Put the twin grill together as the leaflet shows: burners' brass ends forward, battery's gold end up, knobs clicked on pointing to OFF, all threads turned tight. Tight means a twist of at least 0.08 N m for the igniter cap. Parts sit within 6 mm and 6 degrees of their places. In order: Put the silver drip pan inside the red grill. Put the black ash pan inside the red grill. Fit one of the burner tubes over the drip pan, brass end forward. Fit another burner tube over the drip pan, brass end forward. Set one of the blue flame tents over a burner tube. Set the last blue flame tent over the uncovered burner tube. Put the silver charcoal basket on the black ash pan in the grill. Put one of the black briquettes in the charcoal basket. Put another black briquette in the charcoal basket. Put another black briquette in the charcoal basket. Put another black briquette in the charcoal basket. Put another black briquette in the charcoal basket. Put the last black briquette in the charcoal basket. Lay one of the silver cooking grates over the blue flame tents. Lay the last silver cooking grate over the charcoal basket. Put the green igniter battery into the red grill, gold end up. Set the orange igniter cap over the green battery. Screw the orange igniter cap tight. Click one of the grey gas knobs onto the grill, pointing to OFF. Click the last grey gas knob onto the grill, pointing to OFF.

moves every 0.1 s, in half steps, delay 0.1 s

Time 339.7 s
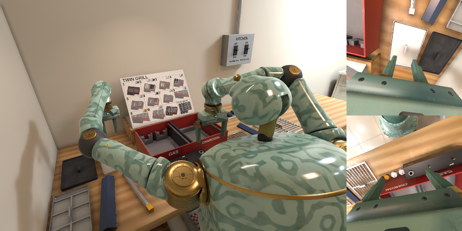C525 R535607410500600500406500465110e607544417 L416611437500600501413500451040e430580370

R500502500
L500504500
L495514505
L491532514
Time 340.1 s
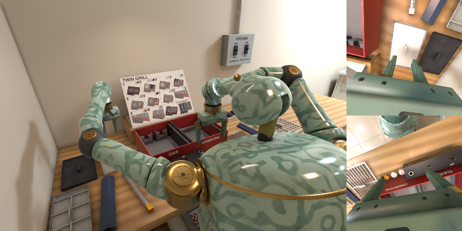C525 R535607410500600500406500465110e607544417 L415613437500600500413500451040e430581371

L485558526
L478576531
L476580531500500500500
L477574529
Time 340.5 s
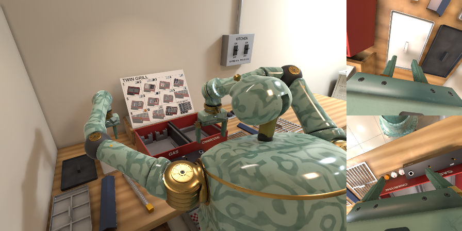C525 R535608410500600500406500465110e607545417 L411628444500600499413500451040e432588377

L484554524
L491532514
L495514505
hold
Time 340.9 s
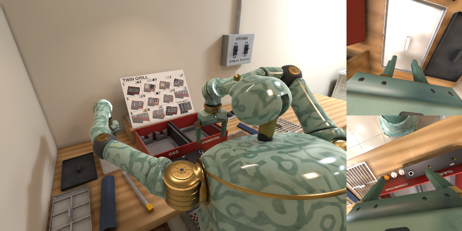C525 R535607410500600500406500465110e607545417 L408637447500600499413500451040e435591381

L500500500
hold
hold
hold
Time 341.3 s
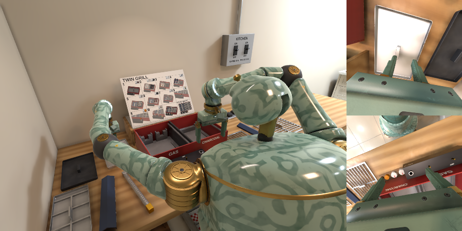C525 R535608410500600500406500465110e607545417 L408637447500600500413500451040e435591381

hold
L511496496509500504500
L523494493518500511500
L525494493520500510500
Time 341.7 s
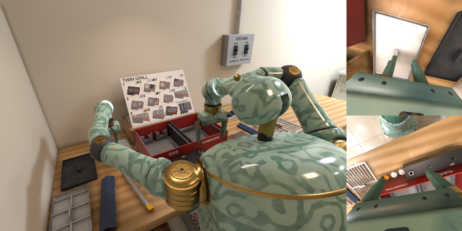C525 R535608410500600500406500465110e607545417 L411636447496600506413499451040e431592374

L521494494518500507500
L512496498511500504500
hold
hold
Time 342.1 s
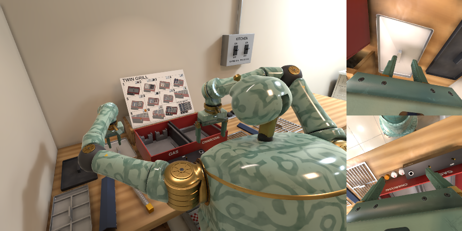C525 R535608410500600500406500465110e607545417 L413636446492599515413500451040e428593368

hold
hold
L505498513
L508500527500502500500
L506500529
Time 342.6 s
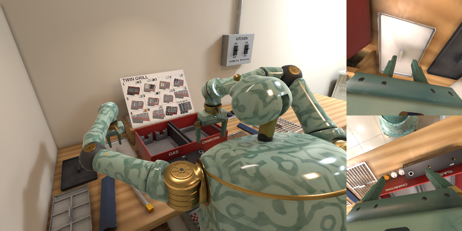C525 R535608410500600500406500465110e607545417 L414636449492599515413500451040e429593371

L505500524
L502498512
L501498504
hold
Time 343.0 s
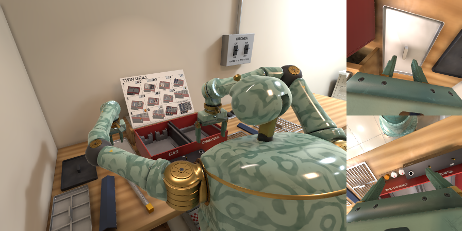C525 R535608410500600500406500465110e607545417 L414636453492599515412500452040e431593375

hold
hold
L498514500
L495530503
L495544505
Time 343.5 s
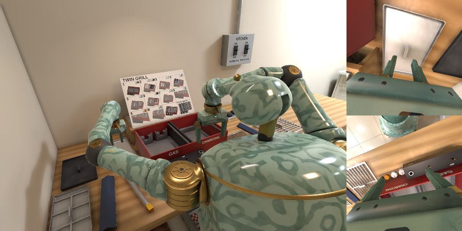C525 R535608410500600500406500465110e607545417 L414639453492599515412500452040e431594375

L497550505e502514500
L498540502
L498526500
L500514500
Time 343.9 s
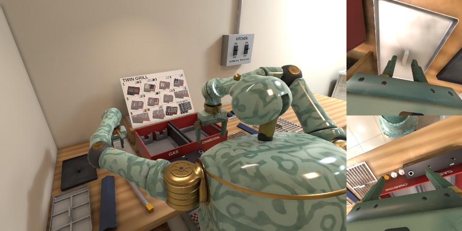C525 R535608410500600500406500465110e607544417 L413648454492599515412500452040e432597376

L500504500500500500460
hold
hold
hold
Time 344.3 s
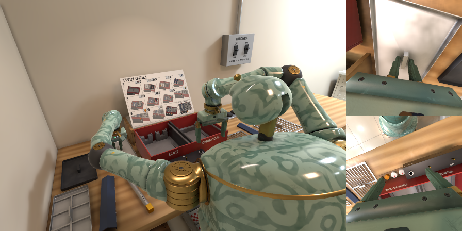C525 R535608410500600500406500465110e607544417 L413649454492599515412500452011e432597376

hold
hold
L502480498
L502456500
L500432500
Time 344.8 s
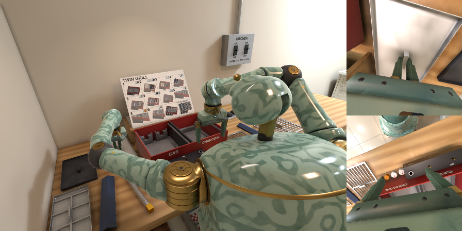C525 R535608410500600500406500465110e607544417 L413645454492599515412500452011e432596376

L500414500
L502408500
L502408500
L502408500
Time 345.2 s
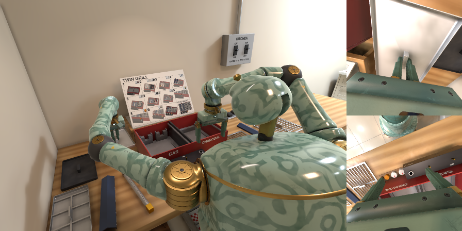C525 R535608410500600500406500465110e607544417 L413624454492599515412500452011e433588378

L500408500
L500408500500500502500
L502408500
L504408497
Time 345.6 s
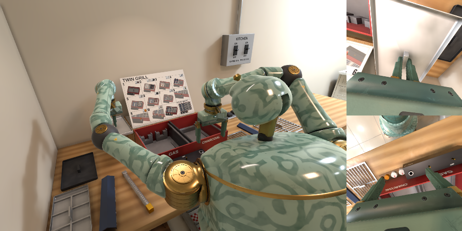C525 R535608410500600500406500465110e607544417 L413606454492599515412500452011e438578382

L507404494
L525400481
L547404462
L570432443e474464440
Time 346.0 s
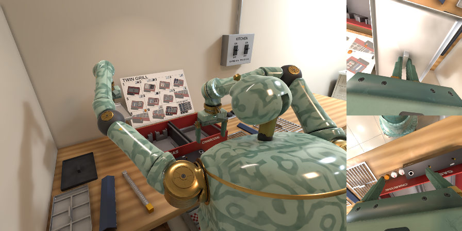C525 R535608411500600500406500465110e607544417 L419585450491598515413500451011e442567382

L586466432500502500500e460476422
L596488421e463480416
L602498418497502496500
L610502429
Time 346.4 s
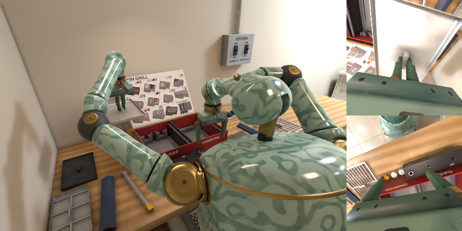C525 R535608410500600500406500465110e607545417 L442581433490598517412500452011e434563365

L618502446495502497500
L611502496
L598504552498502498500
L579516590500504498500
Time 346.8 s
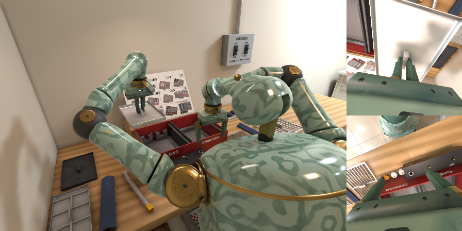C525 R535608410500600500406500465110e607544417 L464581437491598515411499454011e439557368

L560532604
L539566584502502498500
L525600554e500564551
L513608526e482576530
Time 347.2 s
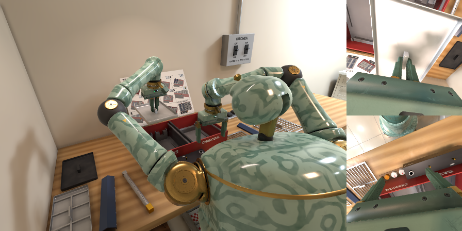C525 R535608410500600500406500465110e607544417 L471594453492599515411499455011e445563384

L504600507e475564509
L502572498
L502542498
L502520498
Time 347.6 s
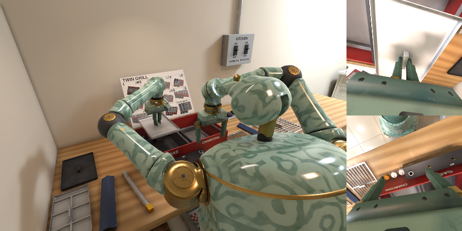C525 R535608410500600500406500465110e607545417 L472611454492598516411500455011e441573385

L502508498
L502502498
L502500498
hold
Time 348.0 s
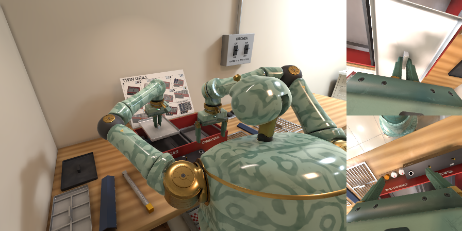C525 R535608410500600500406500465110e607545417 L472612454492598515411500455011e441574385

hold
hold
L505500487
L513504473
L518506458
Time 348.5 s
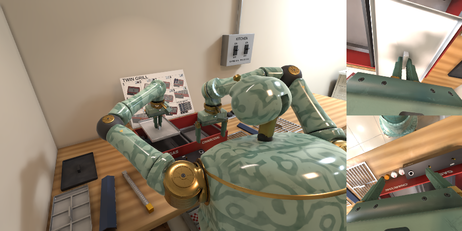C525 R535608410500600500406500465110e607545417 L473613451492598516411500455011e440574383

L519508451498500502500
L516506460
L511504473
L505516487
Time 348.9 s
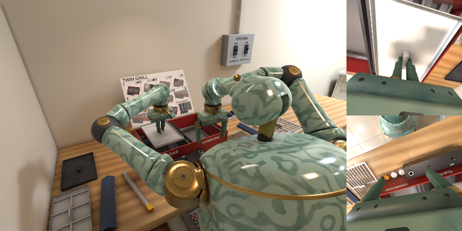C525 R535608410500600500406500465110e607545417 L477615443491598515411499455011e437574380

L501532496
L502552498
L502568498
L500576498
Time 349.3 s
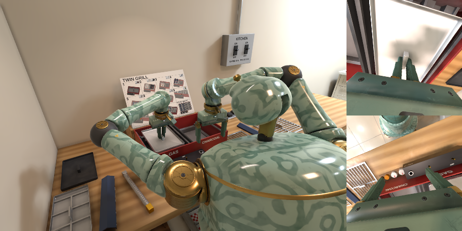C525 R535608410500600500406500465110e607545417 L477627443491598515411499455011e436580380

L500576498
L502562498
L502544498
L500530500
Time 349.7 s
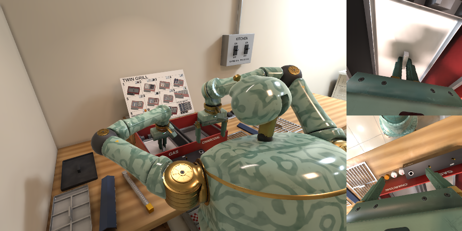C525 R535608410500600500406500465110e607545417 L477641443491598515411499455011e435587380

L500522500
L502510498
hold
hold
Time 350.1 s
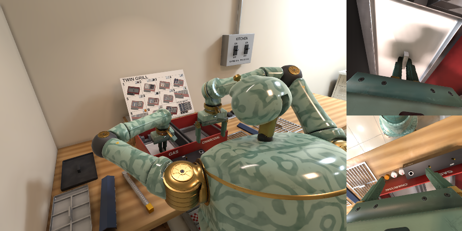C525 R535608410500600500406500465110e607545417 L477644443491598515411499455011e435589380

hold
L500502500500500500517
hold
hold
hold
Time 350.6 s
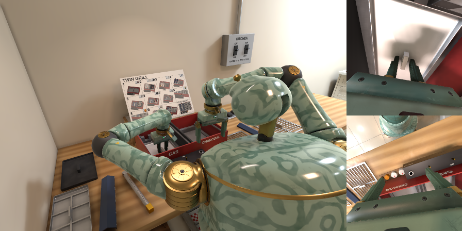C525 R535608410500600500406500465110e607545417 L477644443491598515411499455028e435589380

L502488498
L502470498
L500446500
L500424500
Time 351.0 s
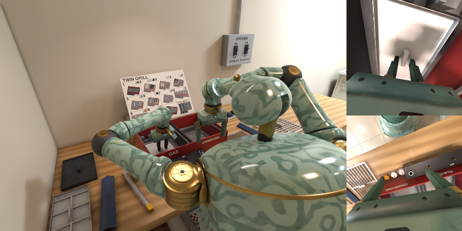C525 R535608410500600500406500465110e607545417 L477638443491598515411499455028e435586380

L500408498
L500402498
L498398498
L491394498
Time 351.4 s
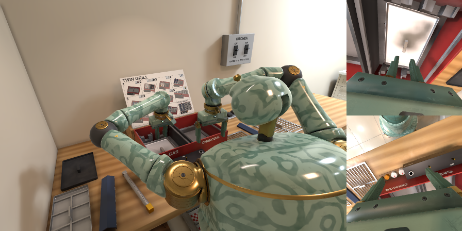C525 R535608410500600500406500465110e607545417 L476614443492598515411499455028e437575379

L470398492
L436414484
L404440479500500500512
L385470476
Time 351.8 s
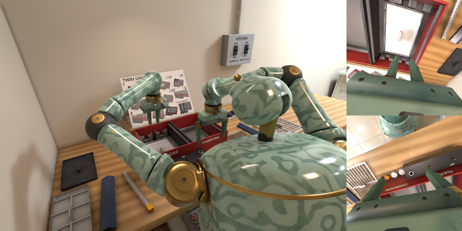C525 R535608410500600500406500465110e607545417 L464598439492598515411500455034e435568372

L378492474
L376498472
L376498472
L376500472500498502500
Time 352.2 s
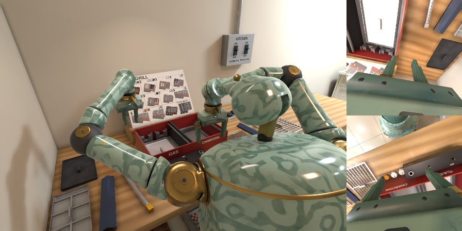C525 R535608410500600500406500465110e607545417 L433597432493599515411500455040e429573361

L376502472
L376502474
L374500472
L374500472500498502500
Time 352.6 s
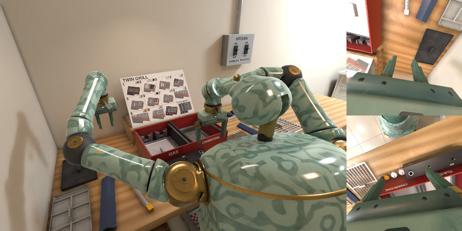C525 R535608410500600500406500465110e607545417 L409597427493599515411500455040e426577357

L376502474
L374506474
L387528476
L404564479501498504500
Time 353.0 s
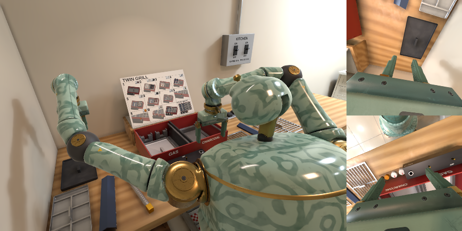C525 R535608410500600500406500465110e607545417 L381601420494599515411501454040e428577363

L430594486
L464614493
L487616496
L497602496
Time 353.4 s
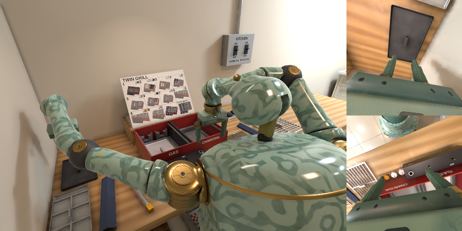C525 R535608410500600500406500465110e607545417 L374622419493599515411500454040e425587359

L500580498
L500554500
L500528500
L502510500
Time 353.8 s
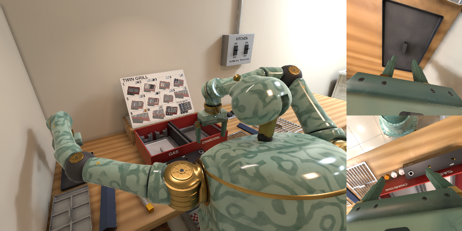C525 R535608410500600500406500465110e607545417 L373635418492599515411500454040e424592356

hold
hold
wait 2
L503516495
L507534493
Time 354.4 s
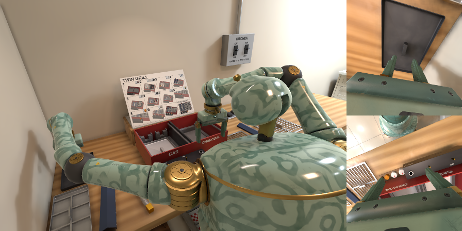C525 R535608410500600500406500465110e607545417 L374636419492598515411500454040e424593355

L505548495
L504554499502502500500
L502544502
L500530500
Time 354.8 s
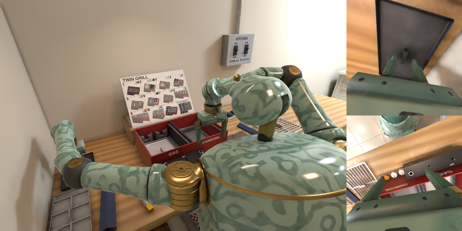C525 R535608410500600500406500465110e607545417 L375647418492598515411500455040e423596353

L500514498
L500504500500500500460
hold
hold
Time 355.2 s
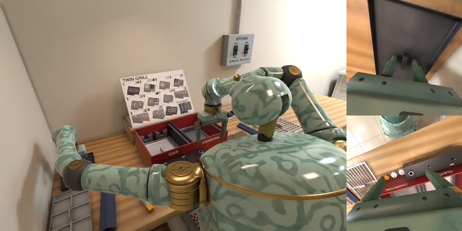C525 R535608410500600500406500465110e607545417 L374650418492598516411500455022e423597353

hold
hold
hold
R517502505500494500460 L500480498
R537504513502488502460 L500458498
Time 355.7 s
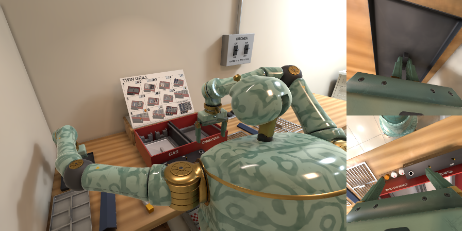C525 R536608411501600500407500463095e608545418 L374649418492598515411500455011e423596353

R562508522502482502460 L502432500
R584512530502474502474 L504414499
R599514537502468502500 L502408500e503464516
R611516543504466501500 L504406501
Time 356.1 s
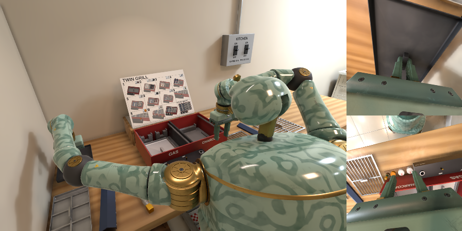C525 R553610418498600502415499447044e626550423 L374632418492598516411500455011e424591355

R615516544504464501500 L518398500
R617518542502464502500 L539396502
R617518542502464502500 L575418505
R615516542504464501500 L607448507
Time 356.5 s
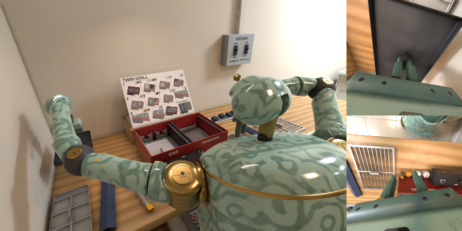C525 R578614428495600503433499426044e653563421 L383612419491598516411500454011e424585354

R613516542504464501500 L624476508
R613516542502464502500 L630492508
R615518544503464504500 L632498508
R615518544503464504500 L634500508497500496500
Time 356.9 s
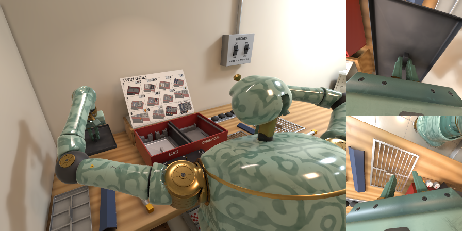C525 R603618438491599504456499410044e675577411 L411609422490598516411499454011e423586348

R615516542503464504500 L632500508
R615516542502464502500 L632500508
R615516542502464502500 L632500508
R615516542503464504500 L632500508
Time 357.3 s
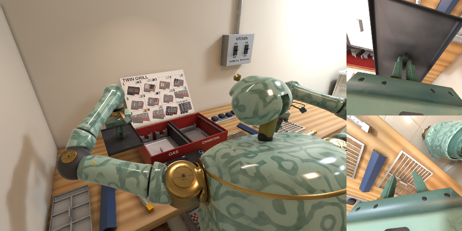C525 R631623448486599501486500401044e686587398 L443609425491598516411499454011e424583353

R615518544501464504500 L632500508e518468547
R617518544501464504500 L630502508e524464556
R617516542501464504500 L618500507e526470558
R615516542503464504500 L599500504e526472550
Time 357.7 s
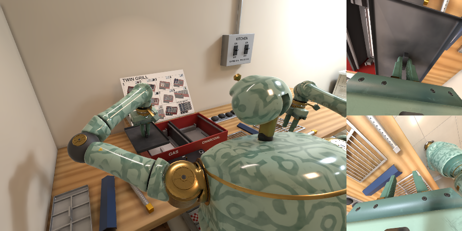C525 R653626457483598497511499401044e689590393 L466609427491598516411499454011e429576364

R613516542503464504500 L570500502499502496500
R610516541500466502500 L543500501
R597512535500470502500 L522500500
R581510528500474502500
